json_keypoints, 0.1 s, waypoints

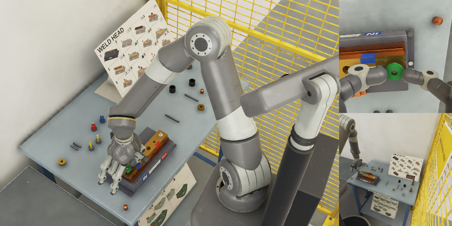R 468 -8 100, 1 -1 -100, 29 96 0, 20, tips 0 -24 159, 30 94 176, 0 19 160, -30 97 176. Camera -68 748 1446, 29 -59 -75, -90 -44 0
{"arm": {"points": [466.8, -7.3, 219.9, 462.5, -27.0, 100.0, 473.8, 11.1, 99.9], "thumb": [0.0, -23.8, 158.6], "index": [30.3, 94.2, 176.4], "middle": [0.0, 19.3, 160.2], "ring": [-30.3, 96.9, 175.8]}}

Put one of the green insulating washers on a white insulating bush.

{"arm": {"points": [466.7, -7.3, 215.8, 464.5, -20.3, 95.8, 471.8, 4.2, 95.8], "thumb": [0.0, -18.2, 156.0], "index": [30.3, 94.1, 176.4], "middle": [0.0, 11.3, 156.8], "ring": [-30.3, 96.5, 176.0]}}
